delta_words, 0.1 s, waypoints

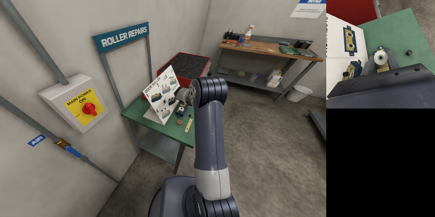R 177 592 664, 31 77 56, 89 -2 -46, 39. Base. Camera 669, 0 72 70, 100 0 0

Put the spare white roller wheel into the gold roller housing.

R down 13 close 39 B500500500
